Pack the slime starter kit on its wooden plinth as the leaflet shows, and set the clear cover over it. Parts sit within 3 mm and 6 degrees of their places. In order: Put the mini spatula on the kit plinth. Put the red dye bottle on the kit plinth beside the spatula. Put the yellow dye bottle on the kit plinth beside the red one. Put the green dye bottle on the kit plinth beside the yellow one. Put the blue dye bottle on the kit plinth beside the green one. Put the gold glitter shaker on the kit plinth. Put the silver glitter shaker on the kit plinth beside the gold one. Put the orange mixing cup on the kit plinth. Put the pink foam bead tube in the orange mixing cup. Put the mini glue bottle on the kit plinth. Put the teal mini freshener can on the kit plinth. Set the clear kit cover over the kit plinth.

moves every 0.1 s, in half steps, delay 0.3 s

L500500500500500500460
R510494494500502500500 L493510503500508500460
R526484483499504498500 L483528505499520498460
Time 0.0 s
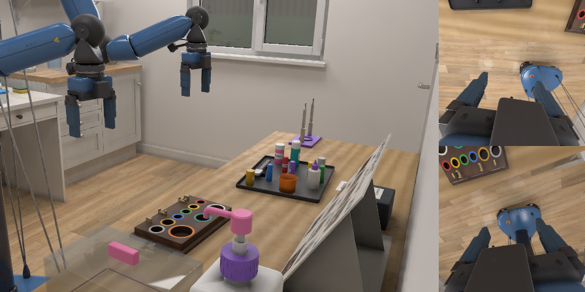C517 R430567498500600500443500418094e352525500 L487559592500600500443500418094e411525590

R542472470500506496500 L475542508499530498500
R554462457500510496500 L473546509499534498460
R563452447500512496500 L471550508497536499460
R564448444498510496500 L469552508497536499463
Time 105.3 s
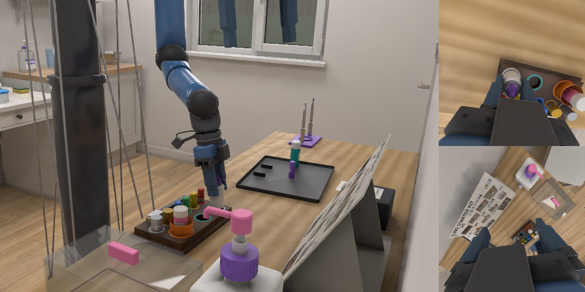C517 R520507425513599491407508463094e452478474 L506607505519598489454500411037e468531584

L502516499
L500520500
L498516501
L497512499
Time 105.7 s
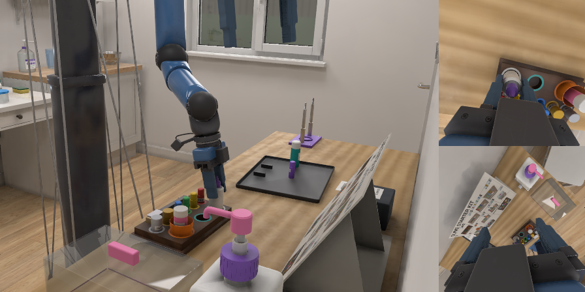C517 R520507425513599491407508463094e452478474 L506609505519598490454500411037e469531584

hold
L500500500
hold
hold
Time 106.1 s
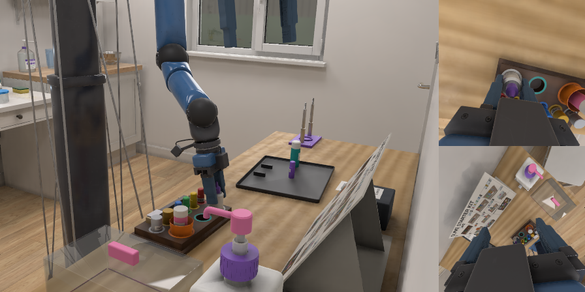C517 R520507425513599491407508463094e452478474 L506613505519598490454500411037e469530583

L500500500500500500510
L500500500500500500507
hold
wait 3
L500496500
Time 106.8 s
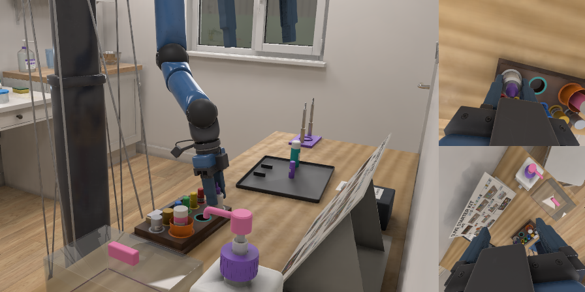C517 R520507425513599491407509463094e452478474 L506613505519598490454500411044e469530582

L500476500
L499454503
L504430509
L512416519
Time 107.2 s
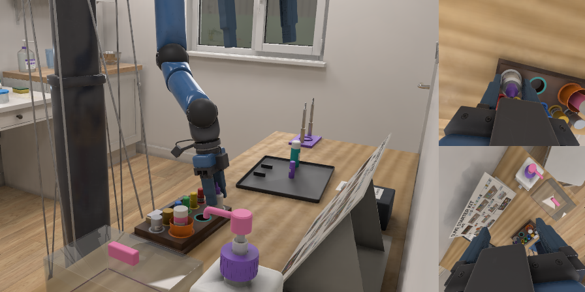C517 R520507425513599491407508463094e452478474 L506612505519598490454500411044e469530583

L527422541
L543440563
L553466578502500499500
L559490586
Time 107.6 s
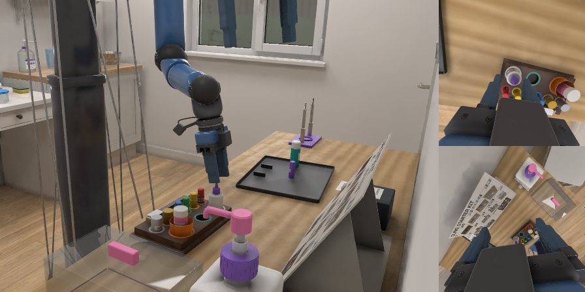C517 R520507425513599491407509463094e452478474 L508596508519598489454499411044e467531587

L559500588
L559502588
L559504588
L560506590
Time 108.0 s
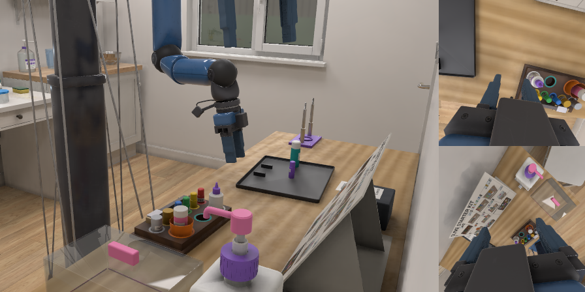C517 R520507425513599491407509463094e452478474 L520590525519598489454499411044e464531596

L560506590
L562504589
L559504588
L560504590
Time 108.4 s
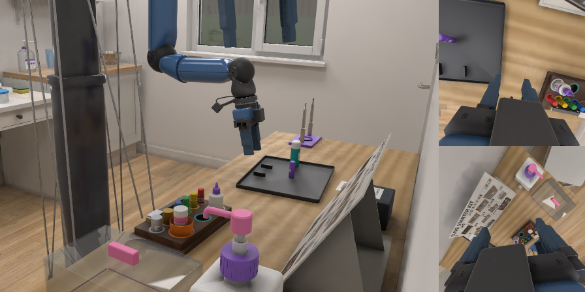C517 R520507425513599491407509463094e452478474 L535591547519598489454499411044e459531600

L562504589
L560504590
L560504590
L560504590
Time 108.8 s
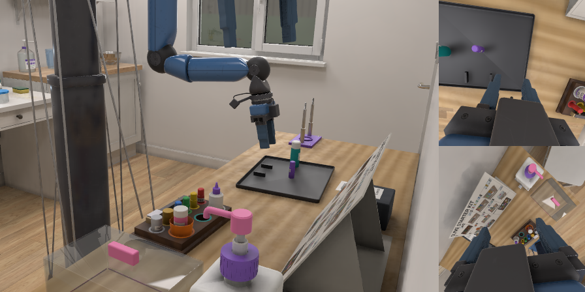C517 R520507425513599491407509463094e452478474 L548592566519598489454499411044e461531597

L559504588
L559504588
L558504584
L553504578
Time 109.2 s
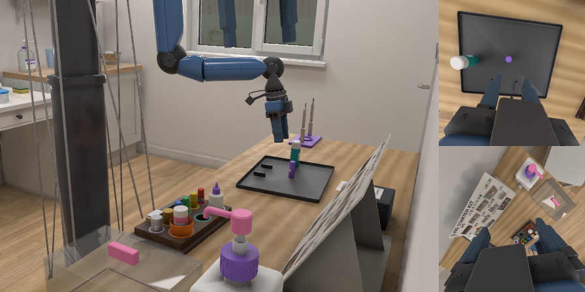C517 R520507425513599491407509463094e452478474 L560593583519598489454499411044e468531595

L541504565
L532506552
L522508534
L514508518
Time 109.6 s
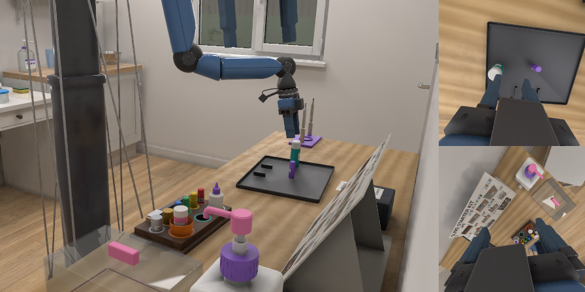C517 R520507425513599491407509463094e452478474 L573594602519598489454499411044e483530598

L506506509
hold
hold
hold
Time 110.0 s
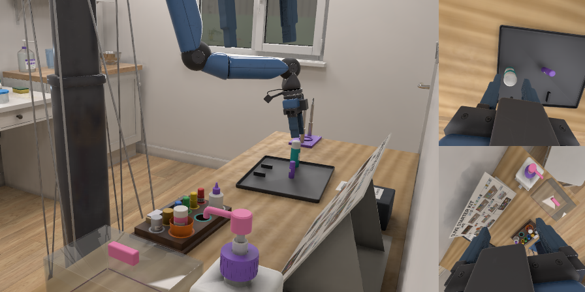C517 R520507425513599491407508463094e452478474 L577596607519598490454500411044e487529599

L497516499
L497534499
L498536501
L500532500
L500524500
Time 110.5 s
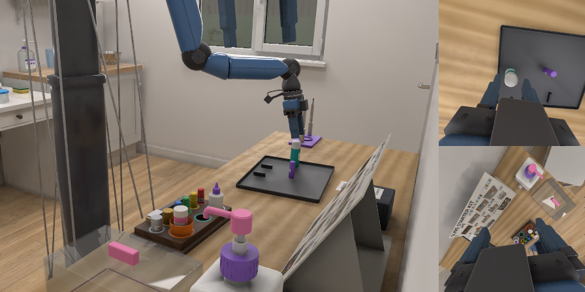C517 R520507425513599491407508463094e452478474 L577597607519598490454500411044e487529599

L500516500
L498508501
hold
hold
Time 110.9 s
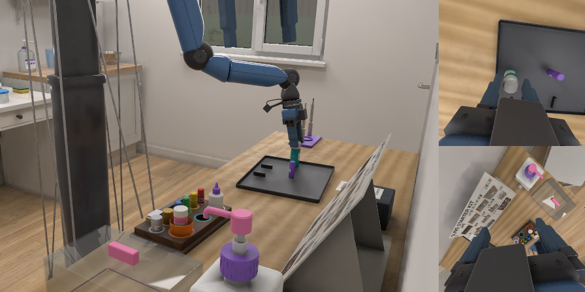C517 R520507425513599491407508463094e452478474 L577604607519598490454500411044e488528600

L501500502500500500482
hold
hold
hold
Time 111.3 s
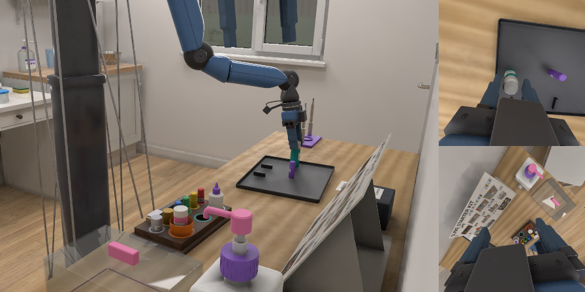C517 R520507425513599491407508463094e452478474 L576606607519598490454500411044e489528600

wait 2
L499496498500500500495
L495478493
L489460483
L470456458
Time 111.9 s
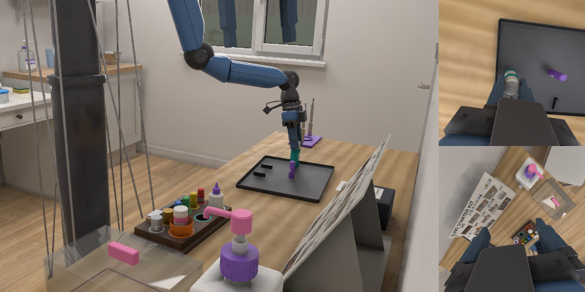C517 R520507425513599491407508463094e452478474 L576606607519598490454500411030e489528600

L453460433
L443470417
L441476412
L441480412
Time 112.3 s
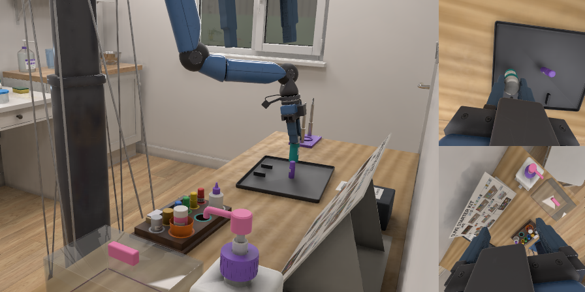C517 R520507425513599491407508463094e452478474 L573599602519598490454500411030e483529598

L442482411
L441484412
L440482410
L440482410
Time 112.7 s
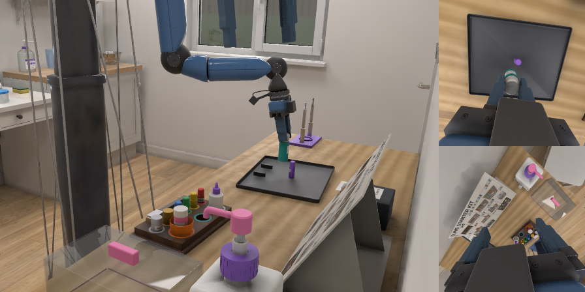C517 R520507425513599491407508463094e452478474 L559592581520598491454501411030e467531595

L440482410
L441482412
L441482412
L441480412
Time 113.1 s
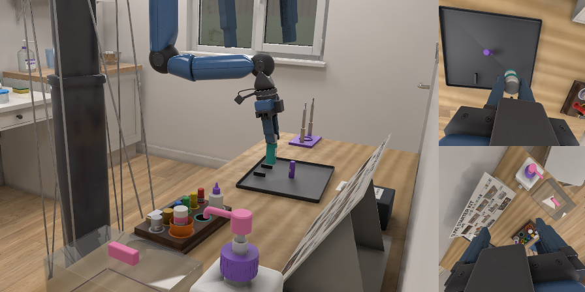C517 R520507425513599491407508463094e452478474 L547589564520598491454501411030e461531597

L440480410
L442482409
L442482409
L440482410
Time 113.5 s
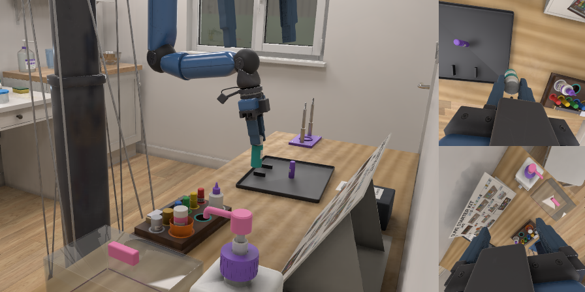C517 R520507425513599491407508463094e452478474 L534584545520598490454501411030e459531599

L440480410
L440480410
L440482410
L440486410
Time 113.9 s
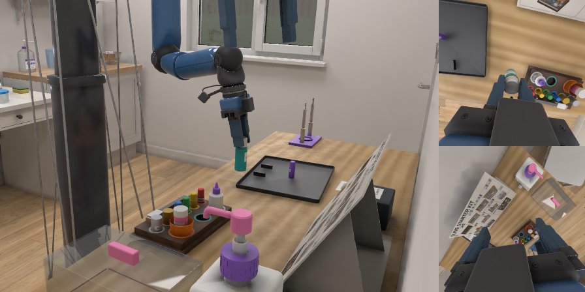C517 R520507425513599491407508463094e452478474 L521580525520597490454500411030e464531596

L442496411
L449526421
L457556436
L473572461
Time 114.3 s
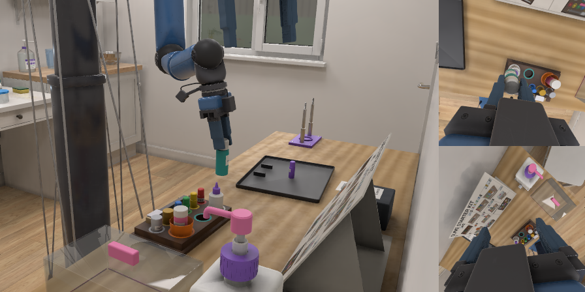C517 R520507425513599491407508463094e452478474 L506576503520598490454500411030e469530582

L489576483
L497564497
L498546501
L500528500
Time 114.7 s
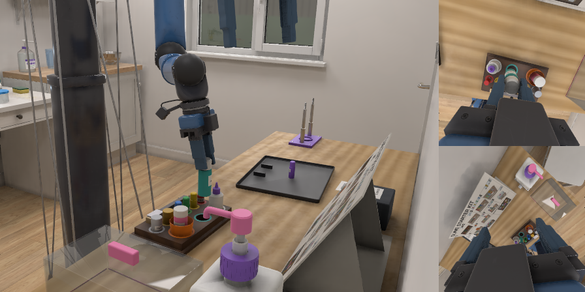C517 R520507425513599491407509463094e452478474 L498589491520598490454500411030e469529575

L500514500
hold
hold
L500500500
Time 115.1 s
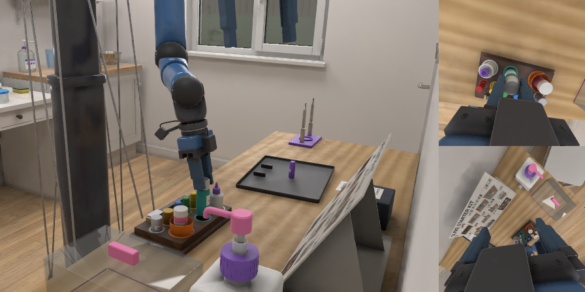C517 R520507425513599491407508463094e452478474 L498598491519598490454500411030e469529574

hold
hold
L501502502
L501506502
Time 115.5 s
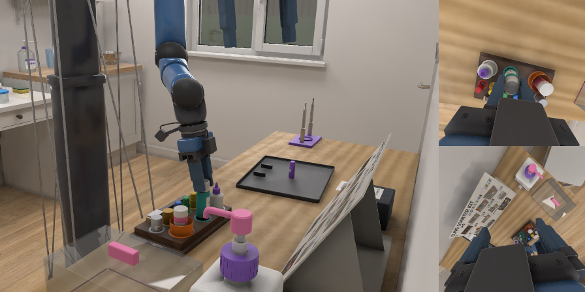C517 R520507425513599491407509463094e452478474 L498599491519598490454500411030e469529574

L501510502
L502512499
L502516499
L500518500
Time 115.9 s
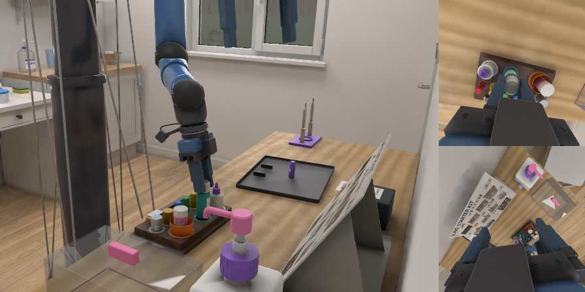C517 R520507425513599491407508463094e452478474 L498599491519598490454500411030e469529574

L498516501
L498512501
L500506500
hold
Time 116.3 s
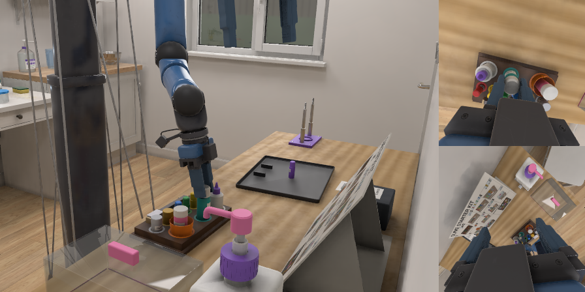C517 R520507425513599491407508463094e452478474 L498603491519598490454500411030e469529574

hold
R486518497500506500482 L500502500500500500510
R471540492498514501500 L500498500500500500507
R454564488499522503500 L500480500
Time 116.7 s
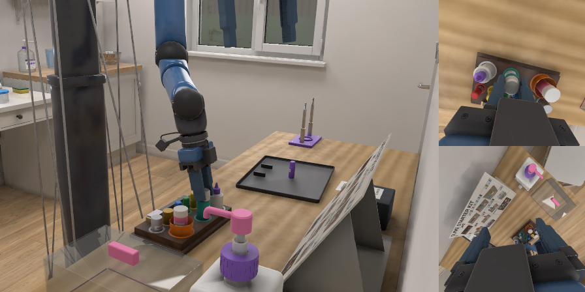C517 R520507425513599491407509463094e452478474 L498605491519598490454500411030e469528573

R445576486499526503500 L500458500
R438584486499528503500 L506438493497498499500
R436586485499530503500 L516424485495496498500
R434588486499530503500 L538426472490492497500
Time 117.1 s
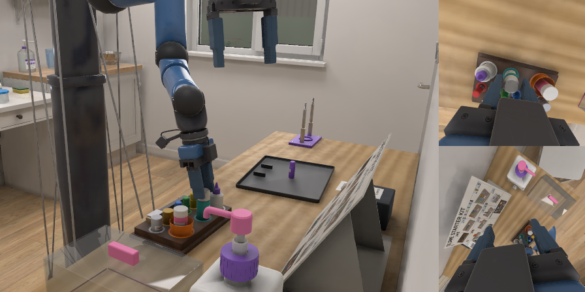C517 R512518423510599489403507475076e448486475 L498602491519598490454500411037e469529573

R436588487499530503500 L561438460488488496500
R438588486499530503500 L576446458488486496500
R438588484499530503500 L583450464490484496500
R436586485499530503500 L586456474492484497500
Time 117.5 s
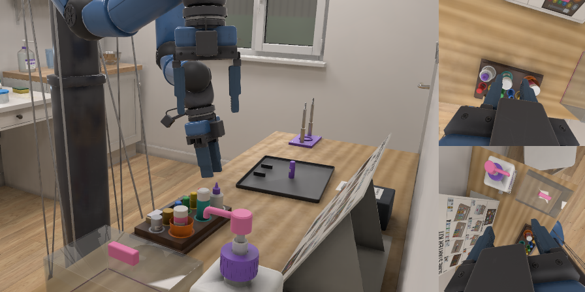C517 R498537420506599486400505498076e438499478 L504586486521597485458495409037e470529573

R436586487499530503500 L590462483495482498500
R436586487502530504500 L595470494497482499500
R436584487502530504500 L597478504502482499500
R441582487499528503500 L597488515504480500500
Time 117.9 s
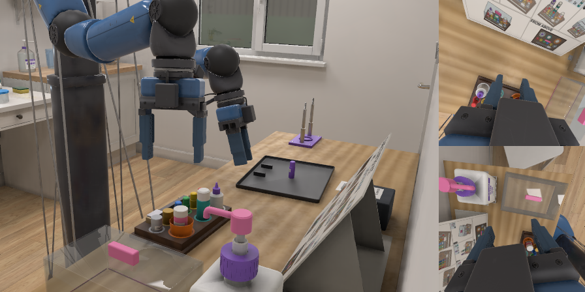C517 R484557417500599485402504521076e428509481 L523576479525595481469489406037e476525565

R445578488499526503500 L596496524505480502500
R455564490501522502500 L593502533509480505500
R465550495500516500500 L590506541509480507500
R478536498498510501500 L581508545509482507500
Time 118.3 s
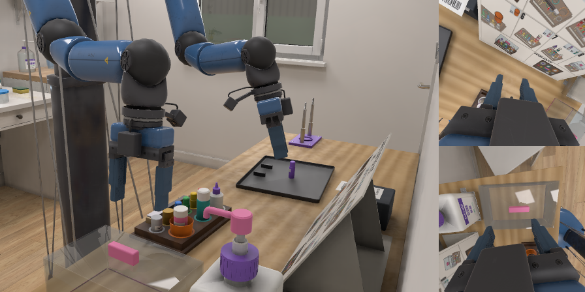C517 R469578413494599486411501545076e420514482 L547572481527595487485491401037e489519557

R487524499498506501500 L569508548509484505500
R496510500500502500500 L551504540509486505500
R498502501 L534502530506490504500
L517500515
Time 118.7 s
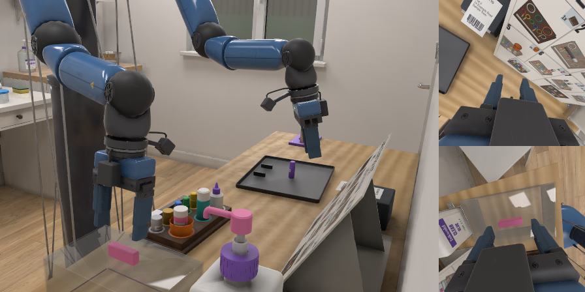C517 R464586412493599487415501552076e418514481 L564574489523597497498497400037e498514553

hold
hold
hold
hold
